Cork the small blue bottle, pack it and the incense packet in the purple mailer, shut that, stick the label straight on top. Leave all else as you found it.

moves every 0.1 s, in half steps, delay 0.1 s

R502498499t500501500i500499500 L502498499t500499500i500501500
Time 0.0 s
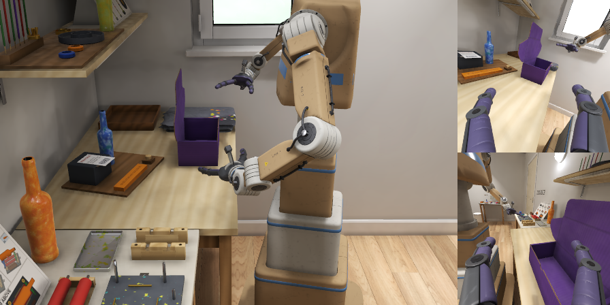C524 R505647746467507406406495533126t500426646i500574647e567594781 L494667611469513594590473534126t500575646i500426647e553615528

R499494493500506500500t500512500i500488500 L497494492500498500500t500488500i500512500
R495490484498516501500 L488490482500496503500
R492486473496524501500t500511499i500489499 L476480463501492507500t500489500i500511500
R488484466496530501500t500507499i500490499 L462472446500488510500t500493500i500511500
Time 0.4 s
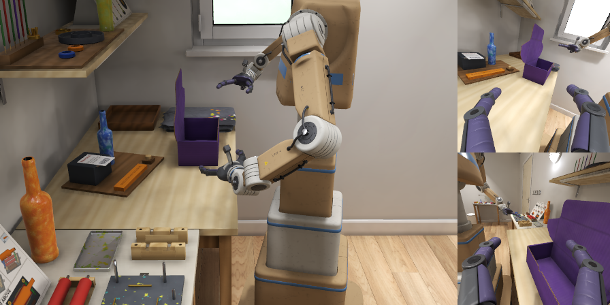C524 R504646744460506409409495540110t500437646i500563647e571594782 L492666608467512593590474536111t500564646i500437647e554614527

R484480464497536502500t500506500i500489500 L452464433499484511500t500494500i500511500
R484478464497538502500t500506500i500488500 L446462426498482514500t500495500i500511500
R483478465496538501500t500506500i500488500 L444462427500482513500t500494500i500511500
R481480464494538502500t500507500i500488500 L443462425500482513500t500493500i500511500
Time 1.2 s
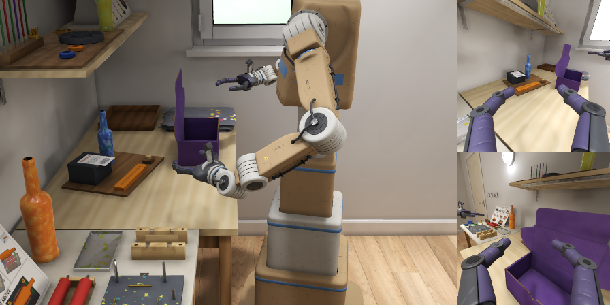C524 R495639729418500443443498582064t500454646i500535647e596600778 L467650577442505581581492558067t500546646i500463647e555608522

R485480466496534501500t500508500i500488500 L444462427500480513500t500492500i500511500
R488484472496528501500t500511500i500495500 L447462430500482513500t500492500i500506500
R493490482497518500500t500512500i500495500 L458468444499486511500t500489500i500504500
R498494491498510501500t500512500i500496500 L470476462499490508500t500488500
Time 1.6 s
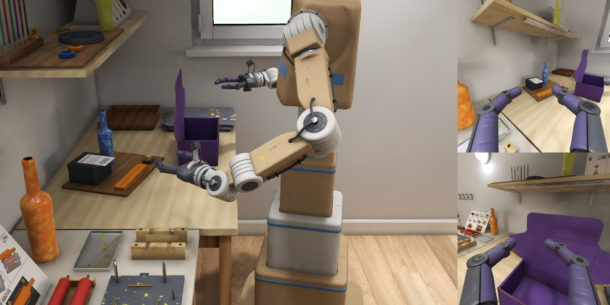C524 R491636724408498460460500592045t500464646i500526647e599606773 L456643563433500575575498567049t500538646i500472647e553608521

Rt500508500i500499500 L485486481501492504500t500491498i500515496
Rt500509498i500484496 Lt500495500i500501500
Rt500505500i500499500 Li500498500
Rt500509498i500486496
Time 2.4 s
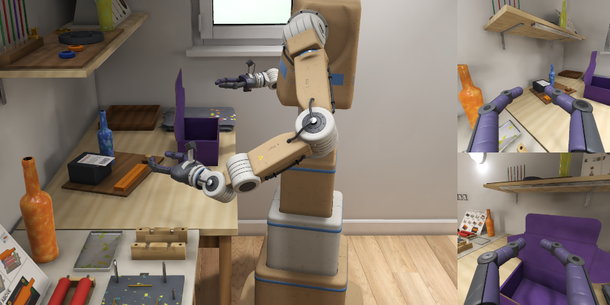C524 R491636723407498463463500593025t500478646i500520646e599608772 L453641559430498572572500570037t500527646i500474646e552608522

hold
hold
hold
B501499497
B502498489
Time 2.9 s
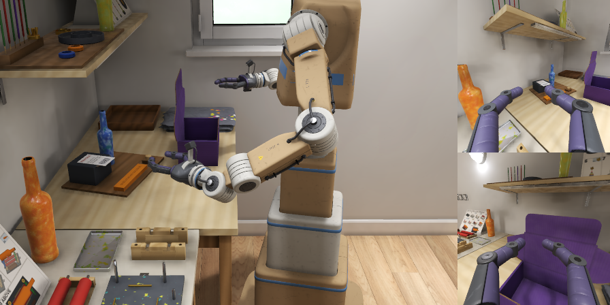C524 R491635723407498463463500593028t500477646i500522647e600608772 L453641559430498572572500570037t500527646i500474646e552608522

R504498502 B504495478
B505492467
B507490456
B509488447
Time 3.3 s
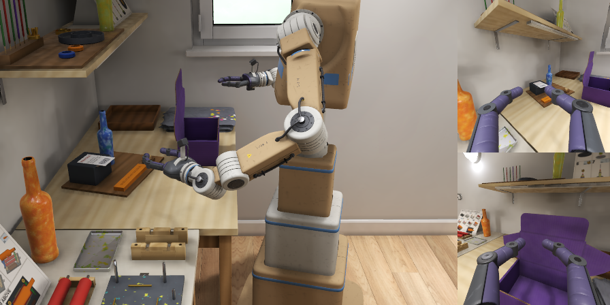C524 R495635730405498468468500595028t500477646i500522647e606607772 L447642568434498576576500566037t500527646i500474646e544608525

B510486438
B511484432
B512483426
B513481421
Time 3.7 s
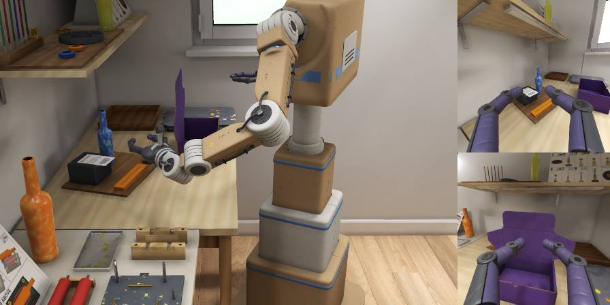C524 R510635751401498487487500599028t500477646i500522647e630607770 L431642602451498587587500549037t500527646i500474646e514608543

B513480418
B513481419
B513481418
B512482421
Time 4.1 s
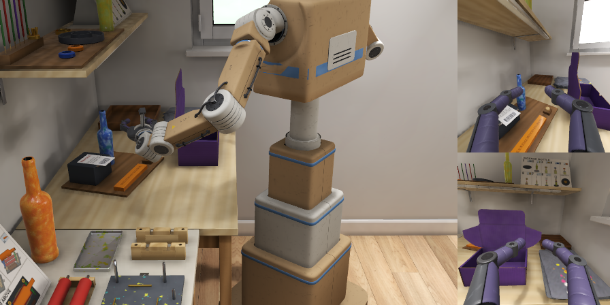C524 R530635769400498508508500600028t500477646i500522647e649607764 L422641640470498595595500530037t500527646i500474646e494608562

B512482426
B511484432
B510486438
B509488446
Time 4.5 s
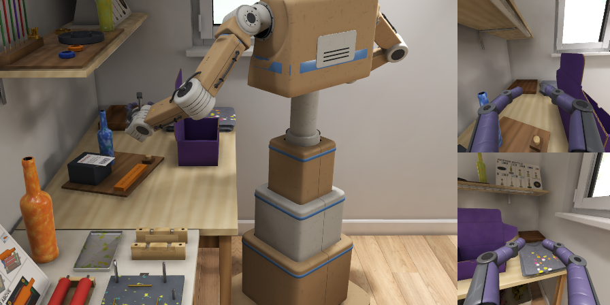C524 R555635784405498530530500595028t500477646i500522647e670607752 L422641681492498600600500508037t500527646i500474646e474608589

B507490456
B505492466
B504494476
B503497488
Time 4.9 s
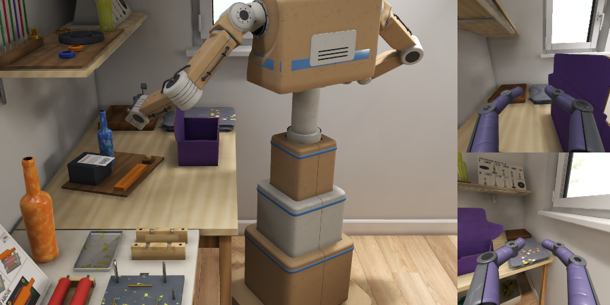C524 R572635789410498543543500590028t500477646i500522647e681607743 L426641706505498600600500495037t500527646i500474646e465608608

hold
hold
hold
hold
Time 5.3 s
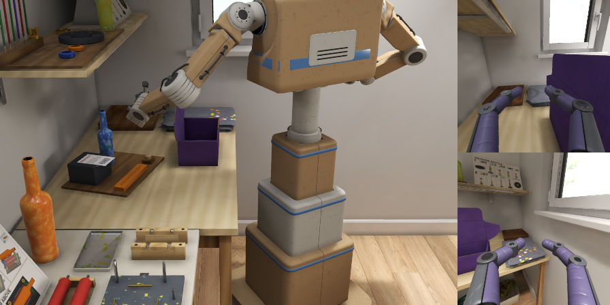C524 R575635790411498545545500589028t500477646i500522647e683607741 L427641710507498600600500493037t500527646i500474646e464608611

hold
L502498499
L503508490497498500500
L502522480492494499500
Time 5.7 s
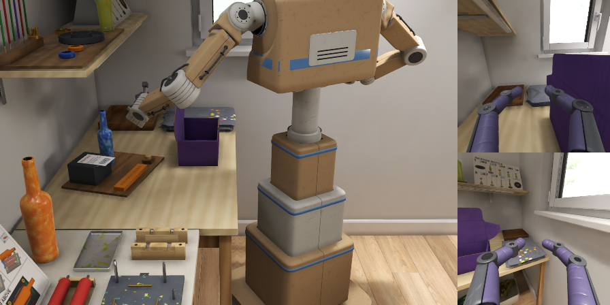C524 R575635790411498545545500590028t500477646i500522647e683608741 L427642710507499600600499493037t500527646i500474646e464608611

L502546468486486498500
L501564456480482498500
L500576449478480497500
L499580447475478497500
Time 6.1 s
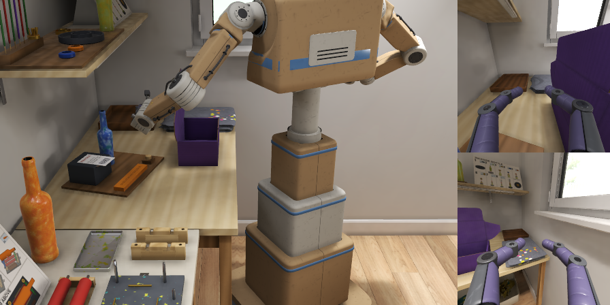C524 R575635790410498545545500590028t500477646i500522647e683607741 L426655701496511599600498505037t500527646i500474646e469609607

L499586447473478496500
L499582454473478496500
L497584461471480495500
L495580468471482495500
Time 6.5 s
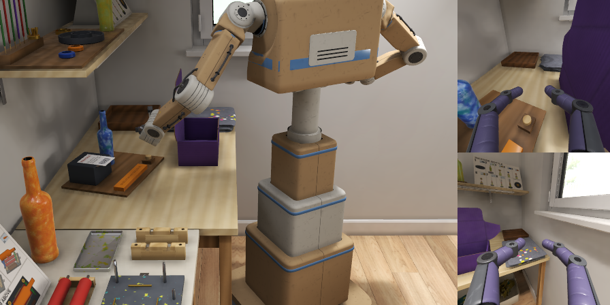C524 R575635790411498545545500590028t500477646i500522647e683607741 L425672692483528594598497519037t500527646i500474646e474610605

L494578479471482495500
L493574485471484495500
L494558492476486496500
L496536495485492497500
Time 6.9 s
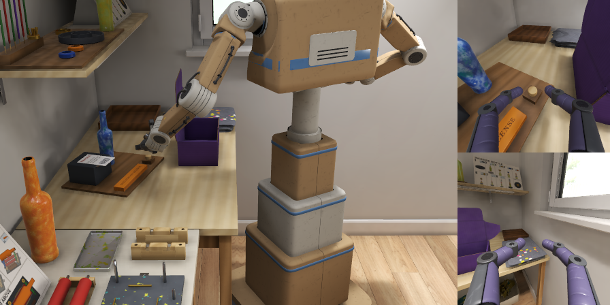C524 R575635790411498545545500590028t500477646i500522647e683607741 L423689688473547584595499531037t500527646i500474646e476614607

L498516497492496499500
L500504497
hold
hold
hold
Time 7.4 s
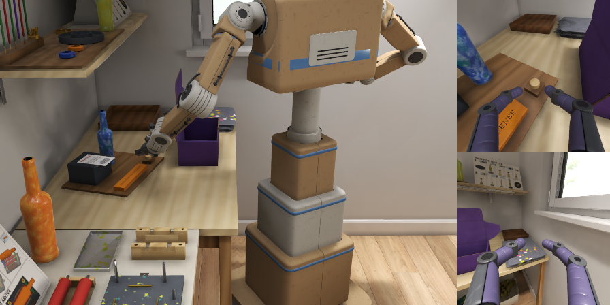C524 R575635790411498545545500590028t500477646i500522647e683607741 L423693688471552581594500534037t500527646i500474646e477615609

hold
L502496499
L502494499
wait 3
L500506510
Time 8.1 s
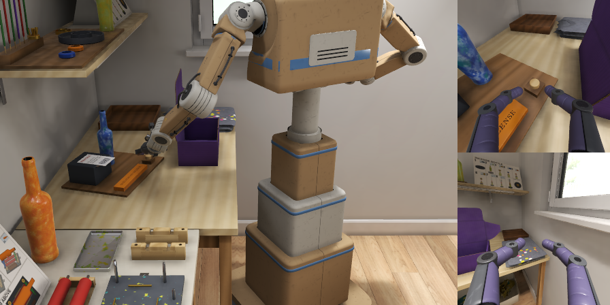C524 R575635790411498545545500590028t500477646i500522647e683608741 L423692687471552580594500534037t500527646i500474646e477615608

L498512520
L494518525
L493520526
L493520526
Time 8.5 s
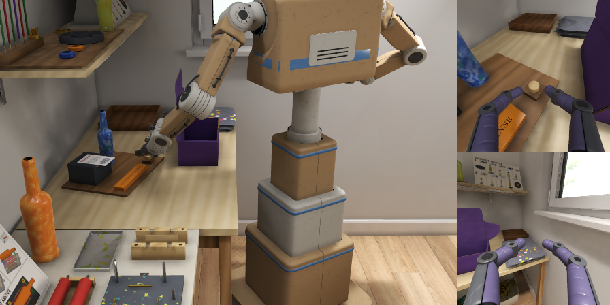C524 R575635790411498545545500590028t500477646i500522647e683608741 L422696692471552581594500534037t500527646i500474646e476618612

L493518523
L494514518
L496510514
hold
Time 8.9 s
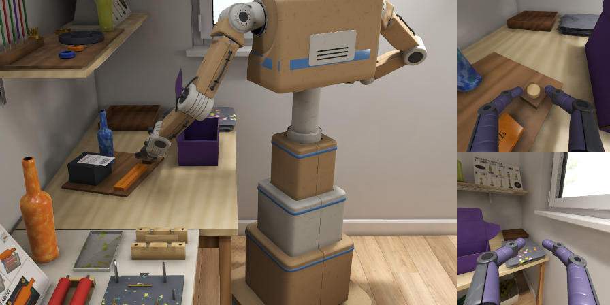C524 R575635790411498545545500590028t500477646i500522647e683607741 L420700696471552581594500534037t500527646i500474646e474621619

L501500502
hold
Lt500494499i500505500
hold
Lt500494500
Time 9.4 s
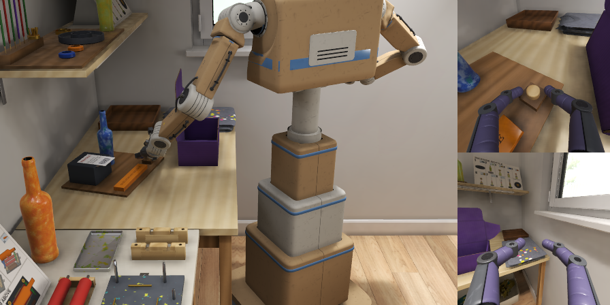C524 R575635790411498545545500590028t500477646i500522647e683607741 L420700697471552581594500534033t500524646i500475647e474622620

Lt500495500i500505500
Lt500496500i500505500
Lt500495500i500505500
Lt500499500i500501500
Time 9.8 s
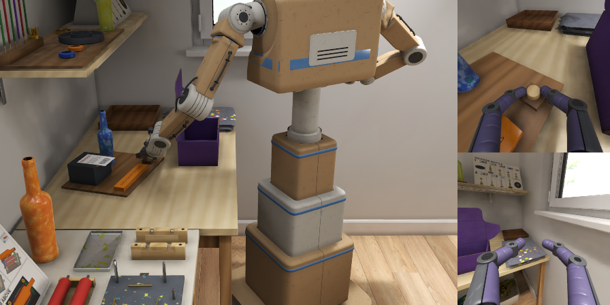C524 R575635790411498545545500590028t500477646i500522647e683608741 L420700697471552581594500534021t500518646i500480647e474622620

Lt500496499i500506498
Lt500492496i500513495
Lt500489495i500517493
hold
Li500516494
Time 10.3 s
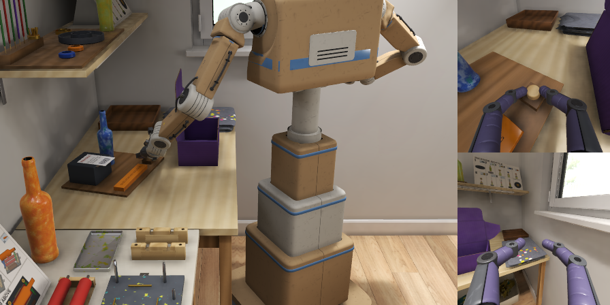C524 R575635790411498545545500590028t500477646i500522647e683608741 L420700697471552580594500534019t500517645i500482646e474622620

hold
hold
L502482499
L500464497e498482471
L498450497501498502500e498476463
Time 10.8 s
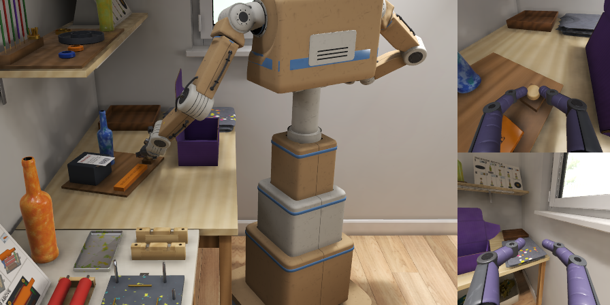C524 R575635790411498545545500590028t500477646i500522647e683608741 L420697697471552580594500534019t500517645i500482646e474620618

L495442497501496502500
L484438492503490500500
L468434489504482502500
L453430483505474503500
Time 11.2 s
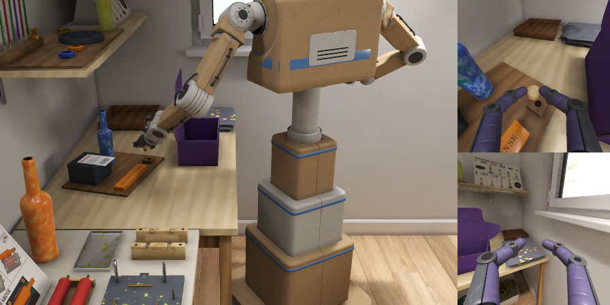C524 R575635790411498545545500590028t500477646i500522647e683608741 L416685696465551579591500541019t500517645i500482646e475615610

L441420481507466505500
L437416479507462505500
L437412479505460503500
L445414482504462502500
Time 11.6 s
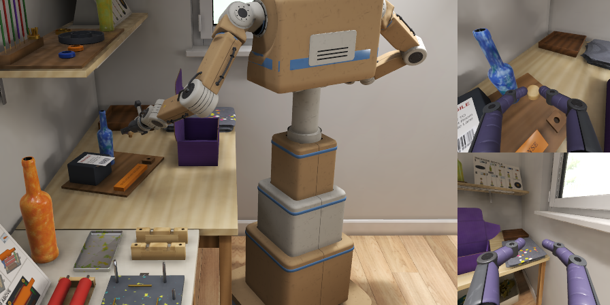C524 R575635790411498545545500590028t500477646i500522647e683608741 L404670692447547570580500560019t500517645i500482646e477614607

L452412487502462499500e496494495
L463410492498462497500e484490500
L472414494495464494500
L479426496495470494500
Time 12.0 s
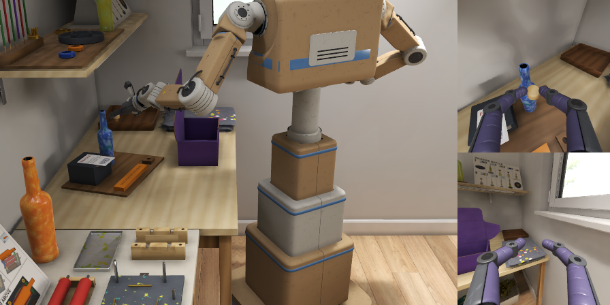C524 R575635790411498545545500590028t500477646i500522647e683608741 L394652689431548553561500579019t500517645i500482646e477612605

L486448498496480495500
L493474498498490497500
L499488498
hold
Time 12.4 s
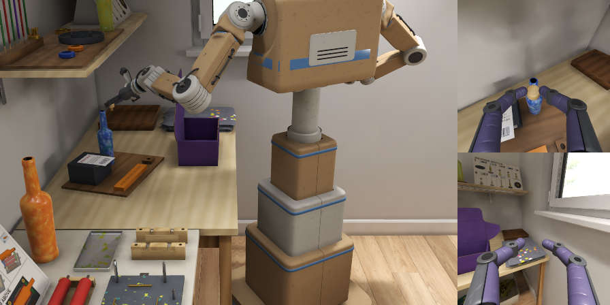C524 R575635790411498545545500590028t500477646i500522647e683607741 L391644689426552543550500586019t500517645i500482646e472611607

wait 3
L503498498
hold
hold
L502498499
hold
L500498500
L491496505
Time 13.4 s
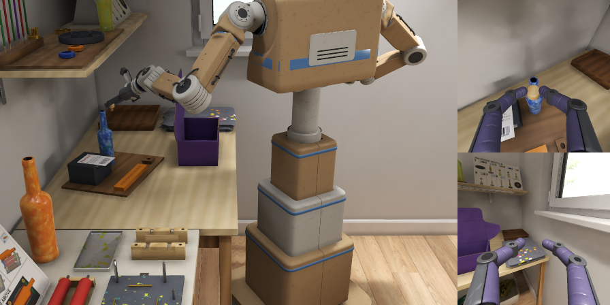C524 R575635790411498545545500590028t500477646i500522647e683607741 L392644689426552543550500586019t500517645i500482646e472611607

L479496512
L469498519
L465498520
L467500519
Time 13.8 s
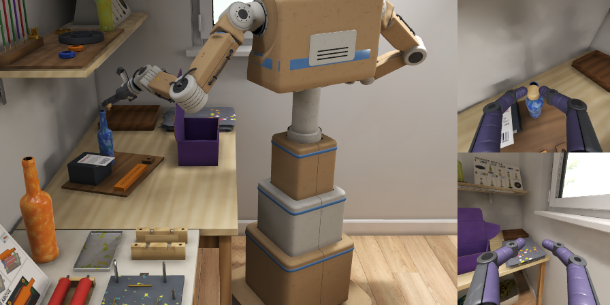C524 R575635790411498545545500590028t500477646i500522647e683607741 L386644692426552543550500586019t500517645i500482646e467611612

L472504517
L485508510
L496514501e497502505
L503514498e500502500
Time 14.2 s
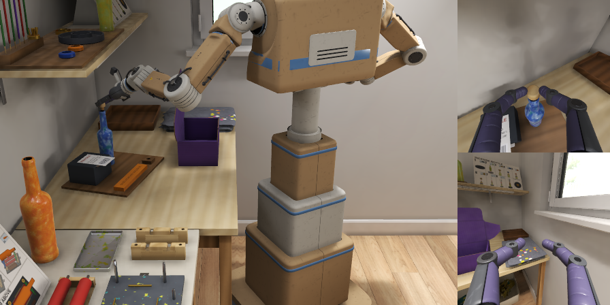C524 R575635790411498545545500590028t500477646i500522647e683607741 L381646695426552543550500586019t500517645i500482646e465612615

L503512498e501504502
L502510499e502504503
L502508499e502502503
Le501502502
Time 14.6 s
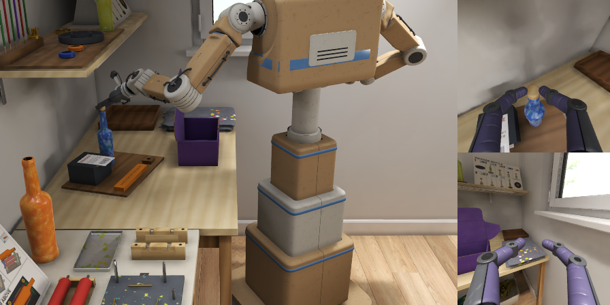C524 R575635790411498545545500590028t500477646i500522647e683607741 L381649695426552543550500586019t500517645i500482646e465613616

hold
hold
hold
Lt500492498i500512496
Lt500497499i500504499
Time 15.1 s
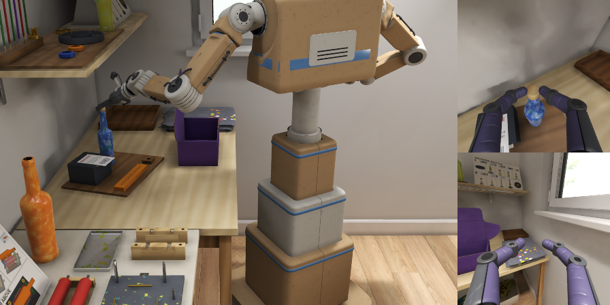C524 R575635790411498545545500590028t500477646i500522647e683608741 L381649695426552543550500586019t500517645i500482646e465613616

Lt500501500i500499500
Lt500503500i500497500
Lt500505500i500495500
Lt500508500i500493500
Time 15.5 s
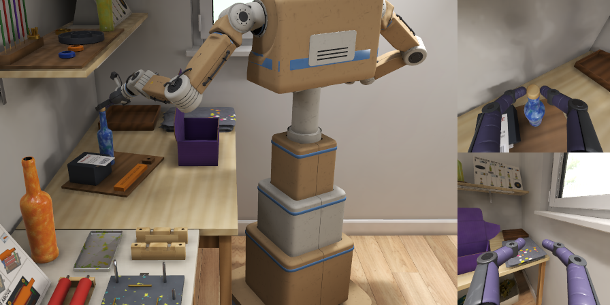C524 R575635790411498545545500590028t500477646i500522647e683608741 L381649695426552543550500586025t500520646i500479646e465613616

Li500495500
hold
L502494499
L502486499
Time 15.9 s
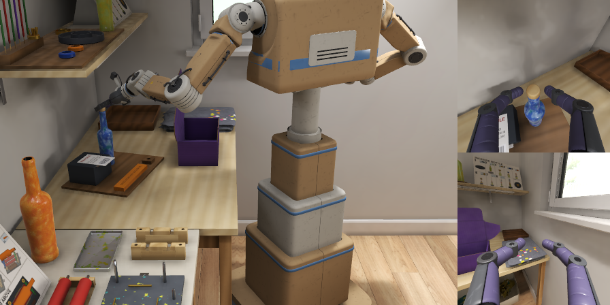C524 R575635790411498545545500590028t500477646i500522647e683608741 L381649695426552543550500586036t500526646i500474646e465613616

L503476498
L500470490
L496472483
L492482473
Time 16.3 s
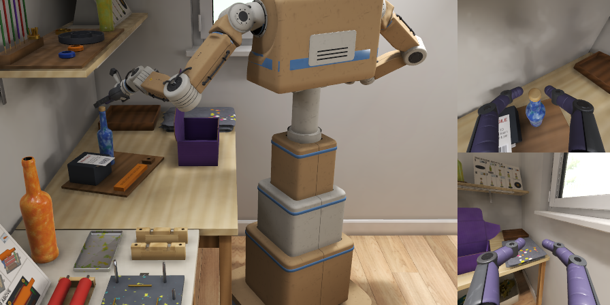C524 R575635790411498545545500590028t500477646i500522647e683608741 L381644693426552543550500586036t500526646i500474646e465611614

L491494466
L492504471
L495512481498498501500e504496492
L498514491
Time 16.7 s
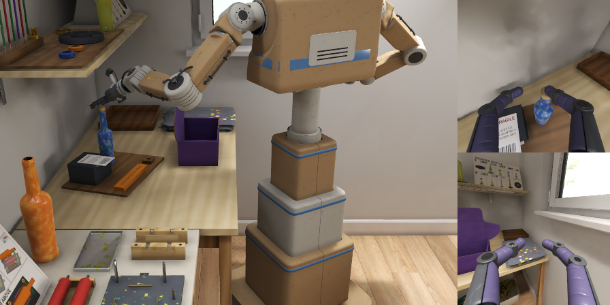C524 R575635790411498545545500590028t500477646i500522647e683608741 L379645688426552543550500586036t500526646i500474646e465610611

L502516496
L502516499
L503522498
L503528498t500501501
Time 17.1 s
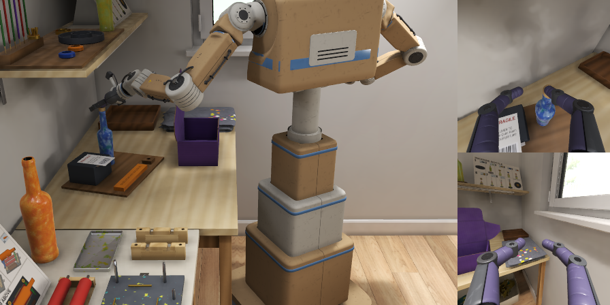C524 R575635790411497545545500590028t500477646i500522647e683608741 L379647688425550543550499587035t500525645i500474646e466611612

L502534496
L500536497
L501540494t500503502
L501540494t500504502
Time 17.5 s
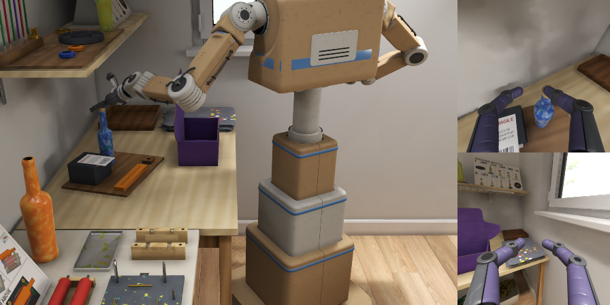C524 R576635790411497545545500590028t500477646i500522647e683608741 L379647688425549544550498587034t500524645i500474646e467612612

hold
Lt500505502
Lt500505503
L502536496t500505503
L502526496t500505503
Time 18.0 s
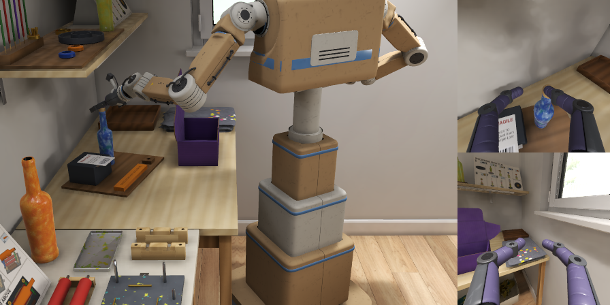C524 R575635790411497545545500590028t500477646i500522647e683608741 L379647688425548545550497587035t500525646i500474646e467612612

L500510497
L502492499t500505502
L508476501t500510501i500495500e491482489
L530476502t500523499i500483500
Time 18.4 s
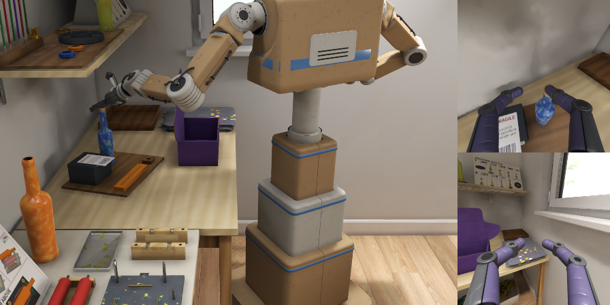C524 R574635790411498545545500590028t500477646i500522647e683608741 L379646687426552543550499587041t500531648i500473646e466610611

L553490499t500516498i500483500
L564506497501502502500t500509498
L560520498504504505500t500500499
L542542498506506508500
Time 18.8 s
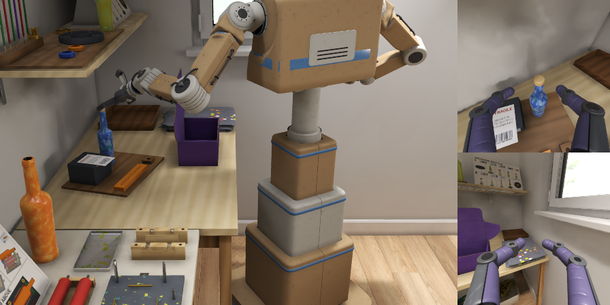C524 R575635790411498545545500590028t500477646i500522647e683607741 L389646687426551544550500586072t500546646i500458646e471611608

L525560496508508514500t500499500e552530502
L509568493511508517500i500499500e543530509
L503572490512510518500
L500576490512510518500
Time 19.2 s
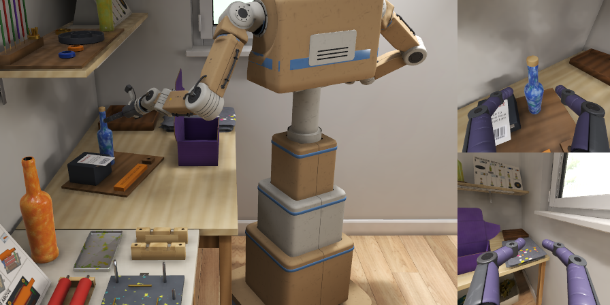C524 R575635790411498545545500590028t500477646i500522647e683608741 L393660686424539552556499583072t500545646i500457646e483619609

L500576490512510518500
L500576490514510517500
L499570493514510517500
L499556493510508515500
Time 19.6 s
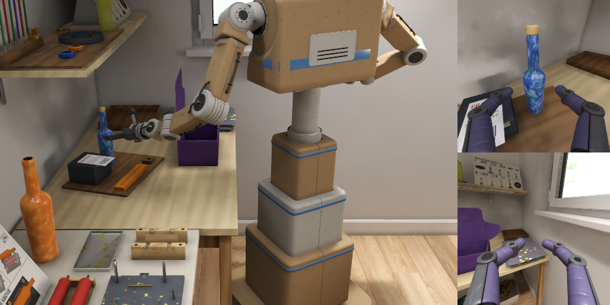C524 R575635790411498545545500590028t500477646i500522647e683607741 L393676685424524560562499578072t500545646i500456646e485625618

L501542494506506511500
L502520496504504505500
hold
hold
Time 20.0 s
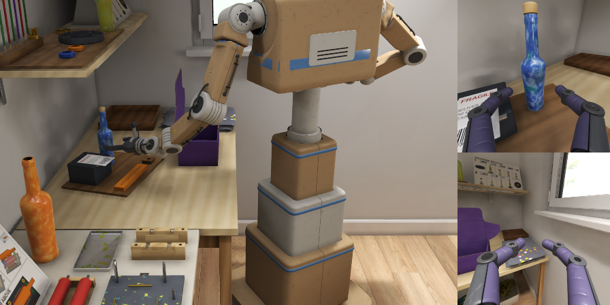C524 R575635790411498545545500590028t500477646i500522647e683607741 L393682684425518563565500576072t500545646i500456646e484628624

L500498497
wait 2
L494498505
L487500510
L481502515
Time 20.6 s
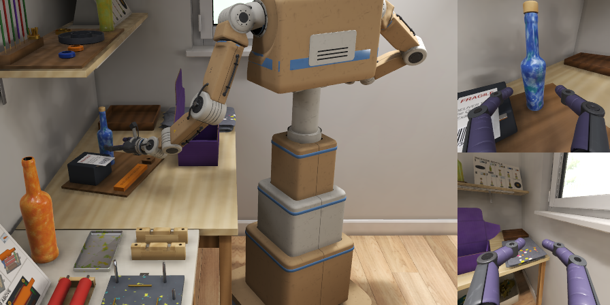C524 R575635790411498545545500590028t500477646i500522647e683608741 L392682685425518563565500576072t500545646i500456646e482628626

L477504519
L473504521
L473504521
L475504520
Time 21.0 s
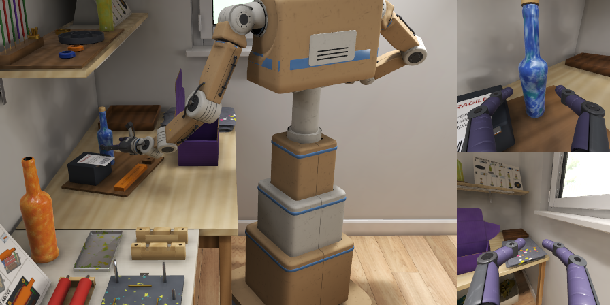C524 R575635790411498545545500590028t500477646i500522647e683608741 L387683689425518563565500576072t500545646i500456646e479628631

L477504519
L480502516
L483502514
hold
